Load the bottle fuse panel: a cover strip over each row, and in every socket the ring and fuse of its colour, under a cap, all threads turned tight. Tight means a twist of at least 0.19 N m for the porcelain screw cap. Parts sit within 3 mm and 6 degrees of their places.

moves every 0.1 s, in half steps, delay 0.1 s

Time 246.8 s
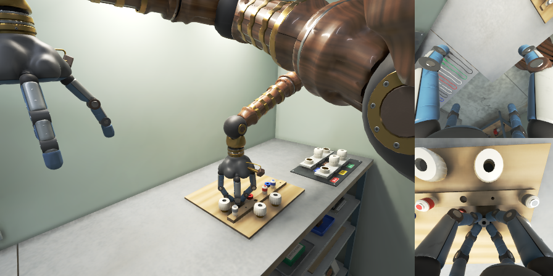C517 R522617432501600500400501506020t500481677i520500678m500520678r480500678e607501472 L425526343500600500575500566195t500610679i610500679m500390679r390500679e519468386

R500482498
R500482498
R500482498e500488500
R502482498
R504482501
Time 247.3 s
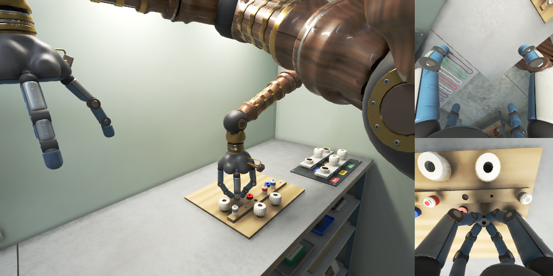C517 R522612432501600500400501506020t500481677i520500678m500520678r480500678e607497472 L425526343500600500575500566195t500610679i610500679m500390679r390500679e519468386

R513482509
R525480517
R545482531e547480509
R564482547
R584480563
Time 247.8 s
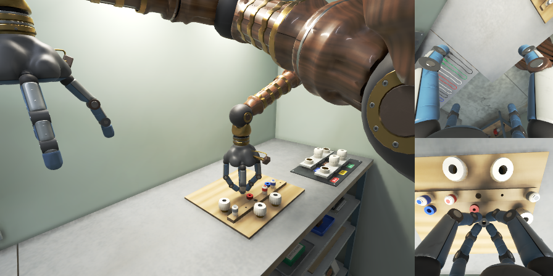C517 R531607439501600500400501506020t500481677i520500678m500520678r480500678e619492474 L425526343500600500575500566195t500610679i610500679m500390679r390500679e519468386

R596480573e610478511
R603482579e613472503
R603482577e615472496
R603484577e608478490
R601482576e607478484
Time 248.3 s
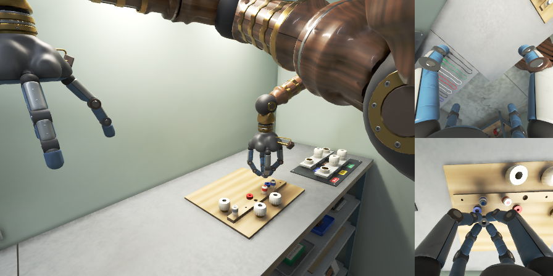C517 R559603461500600499400500506020t500481677i520500678m500520678r480500678e652485473 L425526343500600500575500566195t500610679i610500679m500390679r390500679e519468386

R601480578e602482479
R603482579e599484474
R603484579e589486472
R601490576e581492471
R601492576e575496470
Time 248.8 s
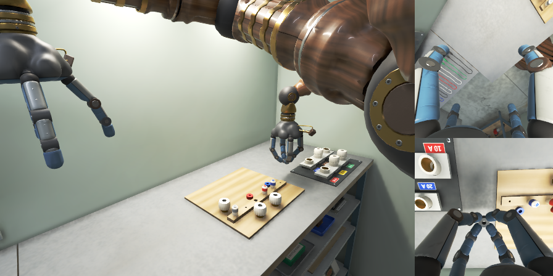C517 R588599483500600499400500506020t500481677i520500678m500520678r480500678e679480465 L425526343500600500575500566195t500610679i610500679m500390679r390500679e519468386

R603496577e569504470
R603498579e563506471
R601498576e550508475
R601498576e545510476
R603498577e541518479
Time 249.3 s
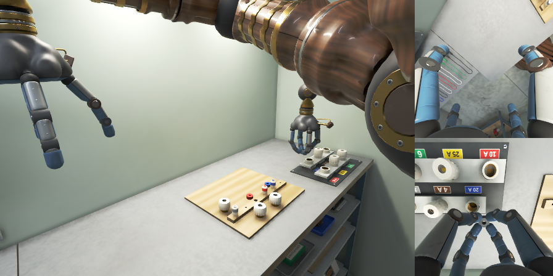C517 R617598505500600499400500506020t500481677i520500678m500520678r480500678e697481456 L425526343500600500575500566195t500610679i610500679m500390679r390500679e518468386

R603496579e536518481
R601496576t500508497i486499493m501487493e529522485
R598498574e520524492
R591498568e513520494
R578502558e506520499
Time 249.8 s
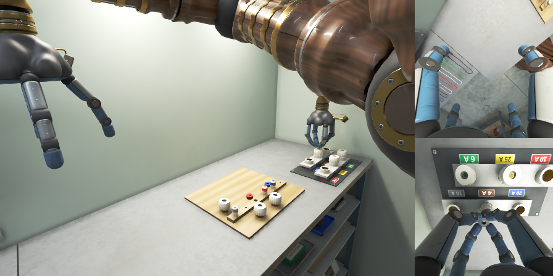C517 R645598526500600499400500506020t500480678i520499678m501520677r480500678e705487451 L425526343500600500575500566195t500610679i610500679m500390679r390500679e518468386

R566504549e504524501
R550508538e499524504
R536512525e497522506
R520514514e495516505
R507514505
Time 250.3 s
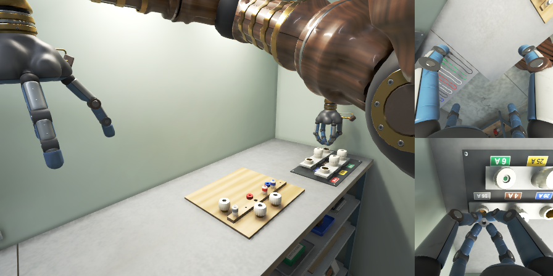C517 R658602536500600499400500506020t500480678i520499678m501520677r480500678e706492452 L425526343500600500575500566195t500610679i610500679m500390679r390500679e518468386

R500514500
R500514498
R501510496502500500500
R499508496
hold
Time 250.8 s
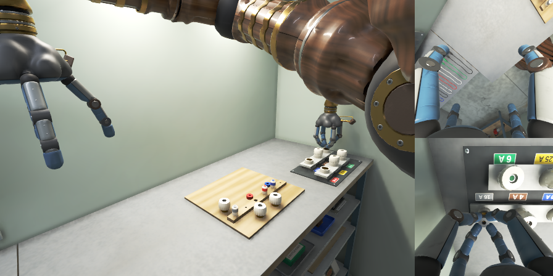C517 R658606536500600500400500506020t500480678i520499678m501520677r480500678e706494452 L425526343500600500575500566195t500610679i610500679m500390679r390500679e518468386

hold
hold
hold
Rt500509495i486501492r512499493
R501496496
hold
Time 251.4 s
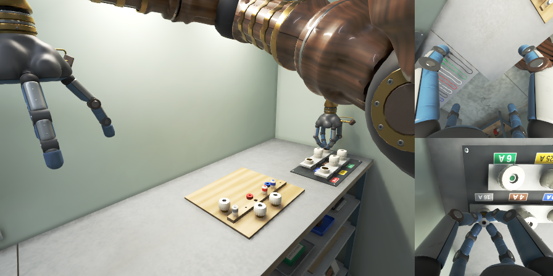C517 R658606536500600500400500506020t500480678i520500678m501520677r480499677e706494452 L425526343500600500575500566195t500610679i610500679m500390679r390500679e518468386

hold
hold
R501500496
R501502496
R501504496
R500504498
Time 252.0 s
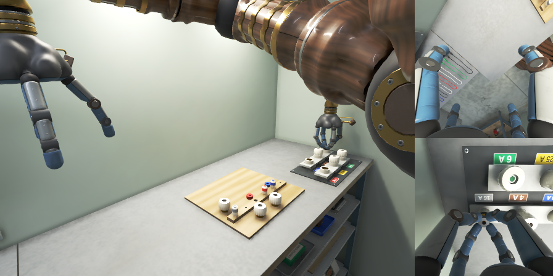C517 R658606536500600500400500506020t500481678i520500678m500520677r480499677e707495452 L425526343500600500575500566195t500610679i610500679m500390679r390500679e518468386

hold
hold
hold
Rt500504497i493500496m500494497r506500497
Rt500499500i499500500m500499500r501500500
Ri501500500m500501500r499500500
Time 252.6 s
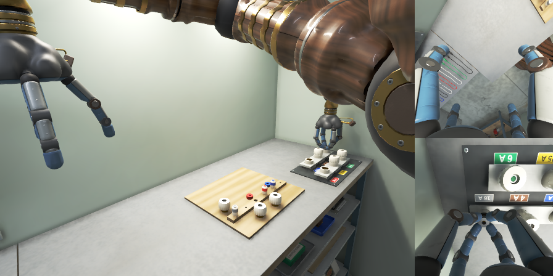C517 R658607536500600500400500506022t500479678i520500678m500521678r479499678e707495452 L425526343500600500575500566195t500610679i610500679m500390679r390500679e518468386

Rt500499500i501500500m500502500r499500500
Rt500498499i502500499m500502499r498500499
Rt500497500i503500500m500503500r497500500
Rt500496500i504500500m500503500r496500500
Rt500496500
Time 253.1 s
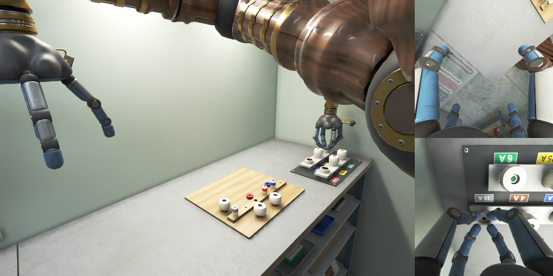C517 R658607536500600500400500506029t500476678i524500678m500524678r476499678e707495452 L425526343500600500575500566195t500610679i610500679m500390679r390500679e518468386

Rt500497501i503500501m500502501
Rm500502501r498501501
Rm500502501
hold
Ri501500500
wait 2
R499488494
R494478491i499500500
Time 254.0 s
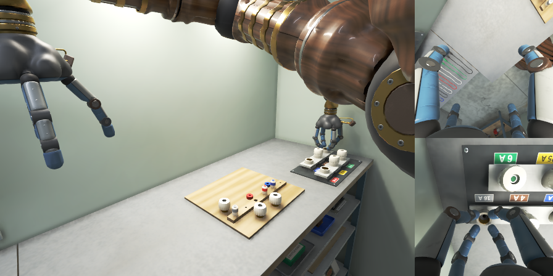C517 R658607536500600500400500506035t500473679i527500679m500527679r473500679e707495452 L425526343500600500575500566195t500610679i610500679m500390679r390500679e518468386

R481464480e493476503
R466456467e494464499
R447466449e494470499
R429480433e492474500
R415490421e487478506
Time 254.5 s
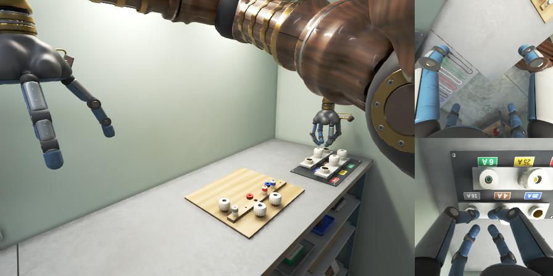C517 R646599525501600500400501506035t500473679i527500679m500527679r473500679e707486450 L425526343500600500575500566195t500610679i610500679m500390679r390500679e518468386

R409496413e479484512
R407500411498502502500e475486515
R407498411e468488520
R407498411e463490523
R407498413e458496527
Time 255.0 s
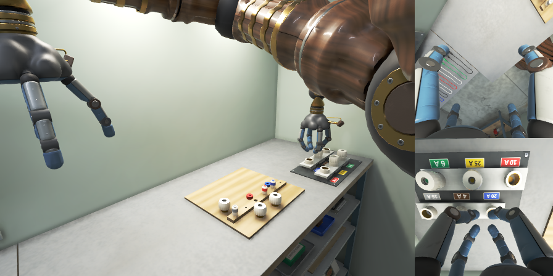C517 R621599502501600500400501507035t500473679i527500679m500527679r473500679e700479454 L425526343500600500575500566195t500610679i610500679m500390679r390500679e518468386

R405498411500502500500e449498531
R407498411e445498532
R407498411e436500535
R407498413e432504536
R407498413498502502500e424508536
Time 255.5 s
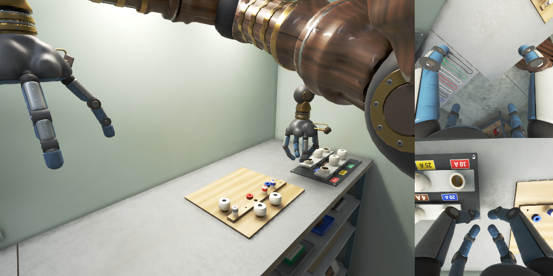C517 R594599478501600501400501508035t500473679i527500679m500527679r473500679e684478462 L425526343500600500575500566195t500610679i610500679m500390679r390500679e519468386

R407498411e420510536
R407498411e408516535
R407498411e402516532
R407498411e395520529
R407498411500502500500e392520524
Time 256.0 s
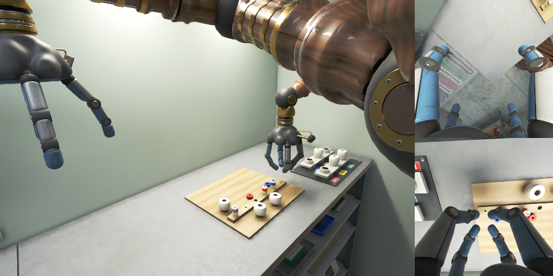C517 R568599454501600500400501509035t500473679i527500679m500527679r473500679e659480471 L425526343500600500575500566195t500610679i610500679m500390679r390500679e519468386

R407498411e386520519
R407500411e384522512
R407498411500500502500e379520503
R407498411e382526498
R409498413500502502500e382524490
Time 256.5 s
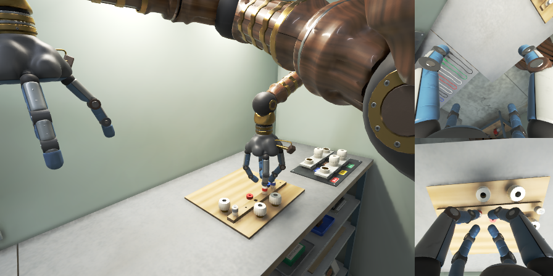C517 R542599431501600500401501511035t500473679i527500679m500527679r473500679e626485474 L425526343500600500575500566195t500610679i610500679m500390679r390500679e519468386

R412500416e383522482
R421498422e396520478
R433498434e413520477
R447500447e431518479
R459504460e447516482
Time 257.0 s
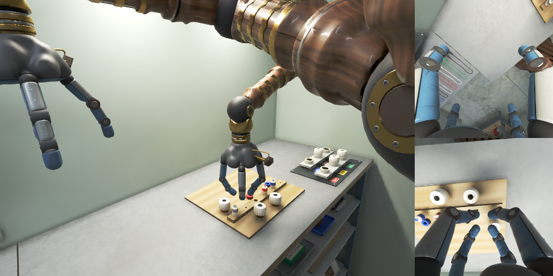C517 R521599411501600500401501511035t500473679i527500679m500527679r473500679e599489468 L425526343500600500575500566195t500610679i610500679m500390679r390500679e519468386

R473508472500502502500
R485510483
R495506493
R500502498
hold
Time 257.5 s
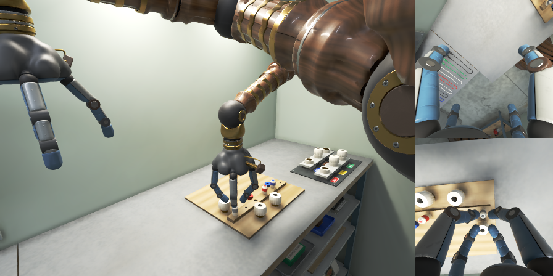C517 R517601407500600500401500512035t500473679i527500679m500527679r473500679e593491466 L425526343500600500575500566195t500610679i610500679m500390679r390500679e519468386

hold
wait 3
R504500501
hold
hold
R500498498
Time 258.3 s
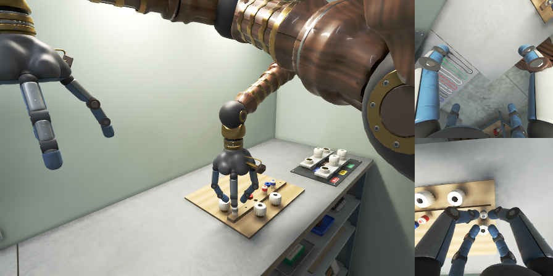C517 R517601408500600500401500512035t500473679i527500679m500527679r473500679e594492466 L425526343500600500575500566195t500610679i610500679m500390679r390500679e519468386

hold
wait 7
R502506498500506500500
R504514499500512500500
R504522499500510500500
R502528498
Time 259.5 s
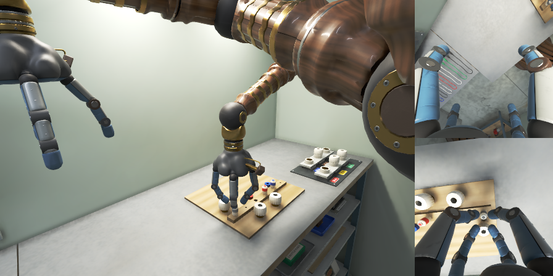C517 R517603408500600500402500518035t500473679i527500679m500527679r473500679e593494466 L425526343500600500575500566195t500610679i610500679m500390679r390500679e519468386

R502528498
R502522498e494514499
R502514498
R500506500
R500502498
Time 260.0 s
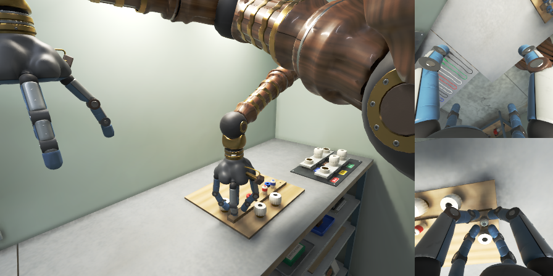C517 R518610408500600500402500519035t500473679i527500679m500527679r473500679e592497466 L425526343500600500575500566195t500610679i610500679m500390679r390500679e519468386

R500500498
Rt500503500i497500500m500498500r502500500
Rt500509500i492500500m500492500r508500500
Rt500513500i488500500m500488500r512500500
Rt500506500i495500500m500491500r509500500
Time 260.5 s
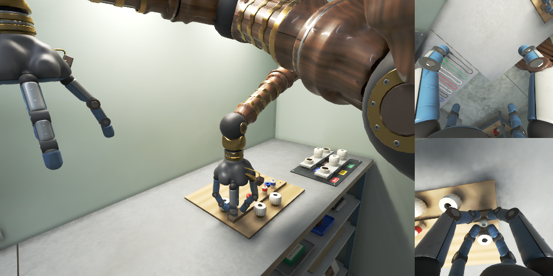C517 R517610408500600500402500518025t500478679i522500679m500523679r477500679e592497466 L425526343500600500575500566195t500610679i610500679m500390679r390500679e519468386

Rt500505498i493500497m500493497r506500497
Rt500508495i488500493m500488493r510500493
Rt500512492i482501489m500483489r516500489
Rr516500491
Rr515500492
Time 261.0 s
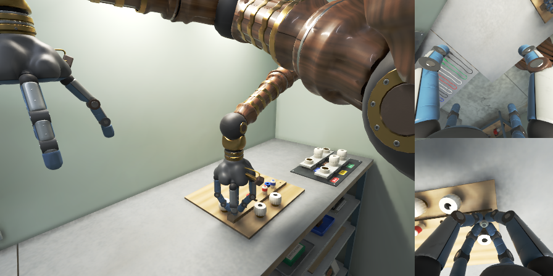C517 R517610408500600500402500518015t500483678i517499678m500518678r482500678e592497466 L425526343500600500575500566195t500610679i610500679m500390679r390500679e519468386

Ri484501491
hold
hold
R502488498
R504476501
R509462508
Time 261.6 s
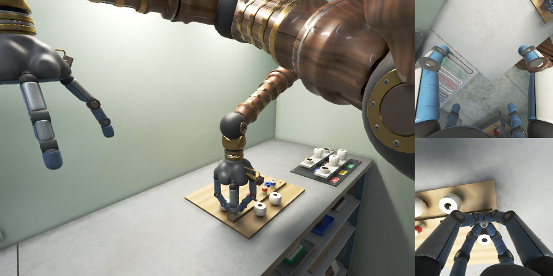C517 R517608408500600500402500518015t500483678i517499678m500518678r482500678e593496467 L425526343500600500575500566195t500610679i610500679m500390679r390500679e519468386

R521450516e529466508
R539442532e552456514
R556440549e579454521
R575450567500498500500e601460524
R588464580500496498500e621470525
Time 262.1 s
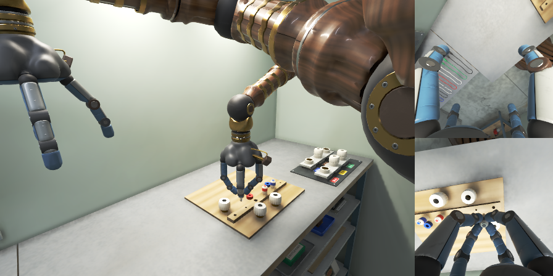C517 R527594417500600500402500518015t500483678i517499678m500518678r482500678e612484471 L425526343500600500575500566195t500610679i610500679m500390679r390500679e519468386

R596482586e628480521
R597492588498498498500e624482510
R597498588500498498500e626490504
R596498586500498500500e621492495
R594498585500498500500e614490487
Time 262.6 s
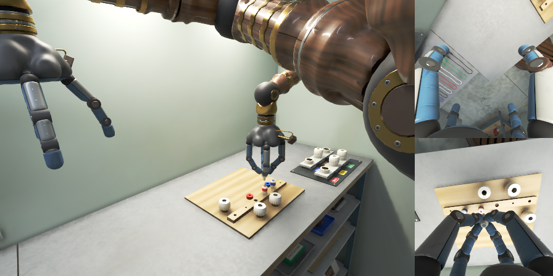C517 R554591441500600500401500515015t500483678i517499678m500518678r482500678e648479472 L425526343500600500575500566195t500610679i610500679m500390679r390500679e519468386

R596498586500498498500e605494482
R596500586502498498500e602494477
R595500588502498498500e597492472
R595498588500498498500e592494469
R594496585500498498500e581502469
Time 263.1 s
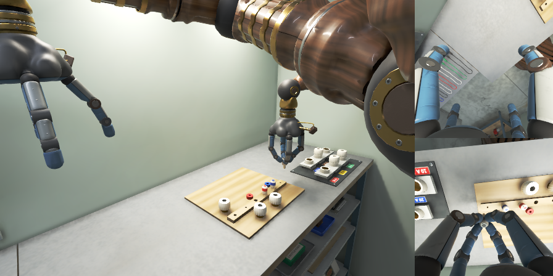C517 R581591466500600499401500513015t500483678i517499678m500518678r482500678e678476464 L425526343500600500575500566195t500610679i610500679m500390679r390500679e519468386

R594496585502498498500e575502468
R596498586502496498500e567504468
R596498586e561506469
R594498585e550510473
R593498587502498500500e543512476
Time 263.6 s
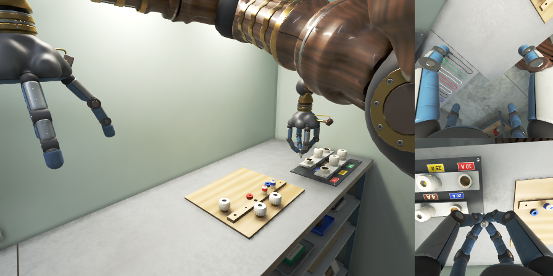C517 R608591490500600499401500511015t500483678i517499678m500518678r482500678e698478455 L425526343500600500575500566195t500610679i610500679m500390679r390500679e518468386

R595498588e537514479
R596498586502498498500e530518483
R594498583500496498500e522522490
R594496585e518522493
R592498583502498498500e510528500
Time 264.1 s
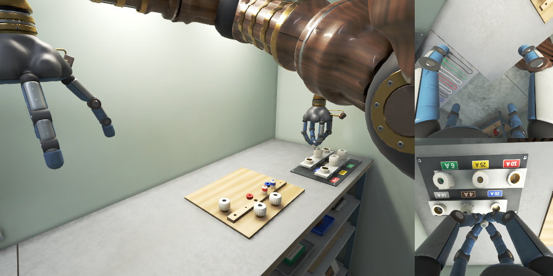C517 R634591514500600499400500508015t500483678i517499678m500518678r482500678e707482449 L425526343500600500575500566195t500610679i610500679m500390679r390500679e518468386

R584502573e506528503
R571506565502498498500e498528508
R555520551e494532511
R541532539502498498500e491534513
R528526526
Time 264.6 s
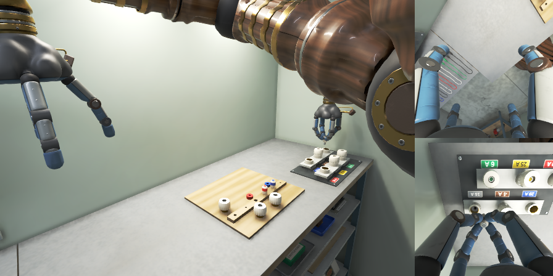C517 R655594533500600499400500506015t500483678i517499678m500518678r482500678e708490450 L425526343500600500575500566195t500610679i610500679m500390679r390500679e518468386

R516516513
R506506503
R500500498
hold
hold
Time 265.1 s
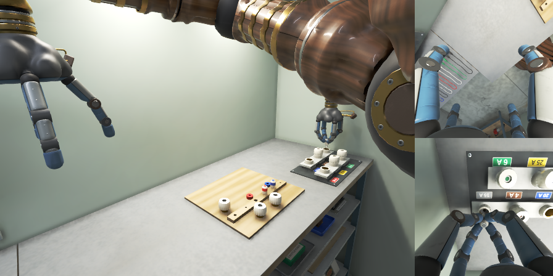C517 R658598536500600500400500506015t500483678i517499678m500518678r482500678e708492451 L425526343500600500575500566195t500610679i610500679m500390679r390500679e518468386

hold
Rt500510495i484500491m499483490r514499492
R499496496
hold
R499496496
R498496498
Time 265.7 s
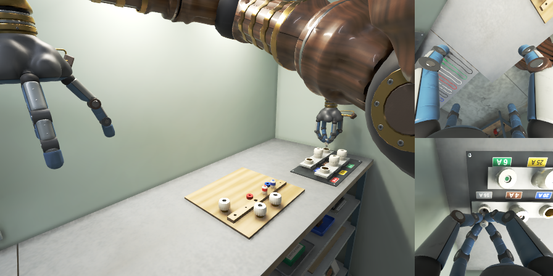C517 R658598536501600500400501506015t500483678i517499678m500518678r482499678e708492451 L425526343500600500575500566195t500610679i610500679m500390679r390500679e518468386

R498496498
hold
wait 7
R501502496
R503508494
R503512494t500511494i484500491m500484491
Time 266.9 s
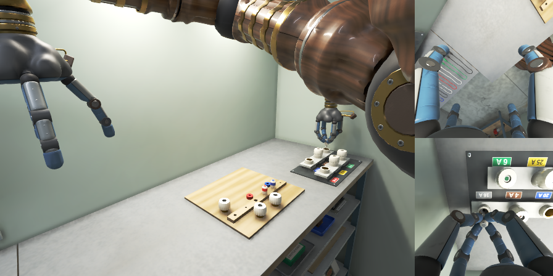C517 R658599536501600500400501506015t500483678i517499678m500518678r482499678e708493451 L425526343500600500575500566195t500610679i610500679m500390679r390500679e518468386

R501512496
R498510498
R498504498
hold
hold
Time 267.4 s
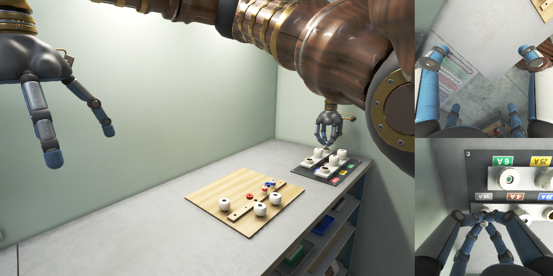C517 R658602536501600500400501506015t500483678i517499678m500518678r482499678e708495451 L425526343500600500575500566195t500610679i610500679m500390679r390500679e518468386

R500502498
R500510498
R501514496e493510507
R501514496e493508507
R498510498
R498506498
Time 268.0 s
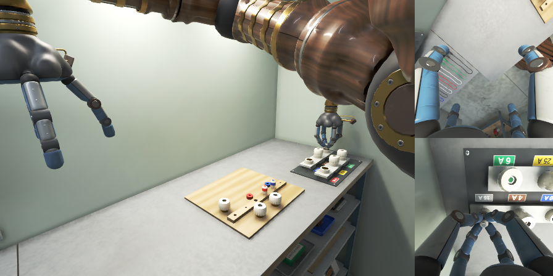C517 R658605535501600500400501506015t500483678i517499678m500518678r482499678e708496451 L425526343500600500575500566195t500610679i610500679m500390679r390500679e518468386

hold
hold
hold
R501502496
R501508496
R500508498
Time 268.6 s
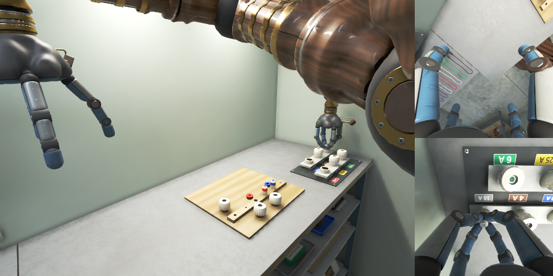C517 R658607535501600500400501506015t500483678i517499678m500518678r482499678e708498452 L425526343500600500575500566195t500610679i610500679m500390679r390500679e518468386

R500502498t500509495i488499493m500488493r511500494
Rt500503498i496500498m500496498r504500498
Rt500499500i501500500m500501500r499500500
Rt500499500i501500500m500501500r499500500
Rt500498500i502500500m500502500r498500500
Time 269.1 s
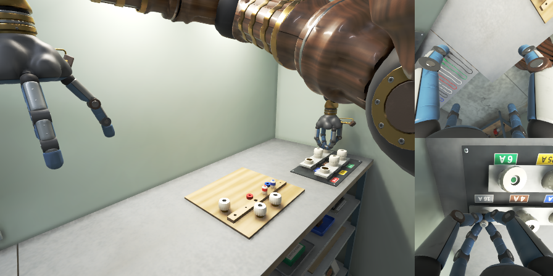C517 R658608536501600500400501506018t500481679i518499678m500519678r481499678e708498452 L425526343500600500575500566195t500610679i610500679m500390679r390500679e518468386

Rt500498500i503500500m500503500r498500500
Rt500494500i507500500m500507500r494500500
R498500498t500494500i509501501m500509501r491500501
Rt500495500i507501501m500509501r490501501
Ri503501501m500504501r496501501
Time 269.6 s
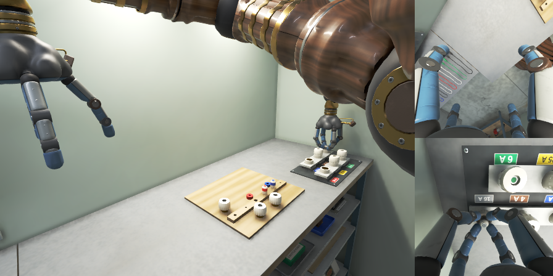C517 R658608536501600500400501506031t500475679i525499678m500526678r474499678e707498452 L425526343500600500575500566195t500610679i610500679m500390679r390500679e518468386

Rm500500501r500500501
hold
Rr502500500
hold
hold
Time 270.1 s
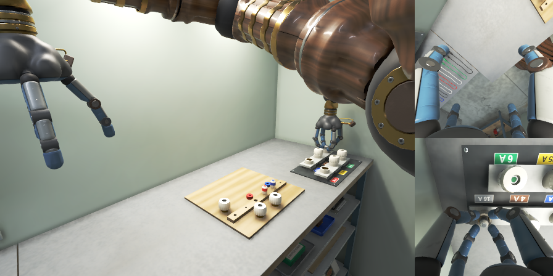C517 R658608536501600500400501506034t500474679i527500679m500527679r473500679e707498452 L425526343500600500575500566195t500610679i610500679m500390679r390500679e518468386

hold
R501488496
R499478496t500497500i502500500m500502500r497500500
R494464491500498500500t500491500i508500500m500508500r492500500
R485456481500494500500t500489500i510500500m500510500r489500500e498472498
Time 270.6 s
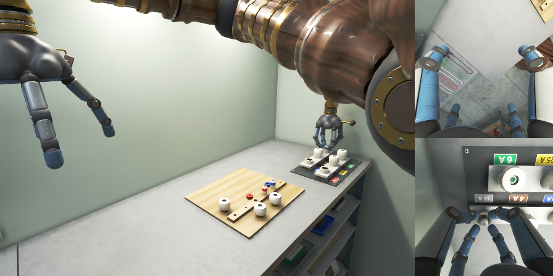C517 R658605535501600500400501505037t500472679i528500679m500528679r472500679e708496451 L425526343500600500575500566195t500610679i610500679m500390679r390500679e518468386

R470462466500488500500e499468496
R457474449500482500500i505500500e501478496
R440488431500478500500e503486494
R428496417500474500500e498488500
R420498409498470502500e493488503
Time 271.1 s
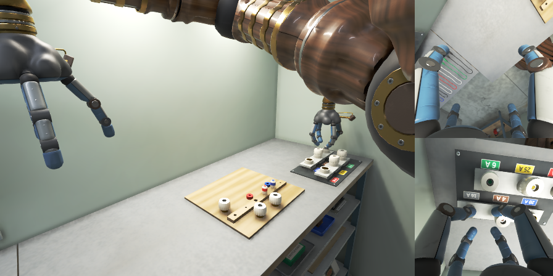C517 R646599522501600500401501490056t500462679i538500679m500537679r462500679e709488449 L425526343500600500575500566195t500610679i610500679m500390679r390500679e518468386

R418496407498470502500e486490510
R417498405498470500500e481490513
R417498405500470500500e476496518
R417500405500470502500e472498521
R416498407498470502500e465498526
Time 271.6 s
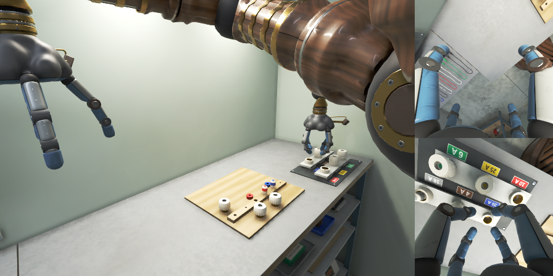C517 R623598497501600501408501462056t500462679i538500679m500537679r462500679e705484451 L425526343500600500575500566195t500610679i610500679m500390679r390500679e518468386

R416498407498470502500e457504531
R416498407498470502500e451504533
R417498405498470500500e444506538
R417498405500470500500e433506540
R416498407500470502500e425510541
